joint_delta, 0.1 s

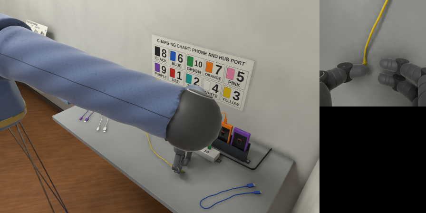R joints 66 63 -94 102 -70 -17 106, 616 -488 867, -4 -5 -100, 94 35 -5, 20, tips 0 -22 158, 15 21 160, -15 20 160. Torso joints 913. Base. Camera 36 -951 1661, 58 61 -54, 73 -69 1

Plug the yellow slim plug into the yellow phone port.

R496504499502505498497501t500500500i500500500m500501500 B500500500
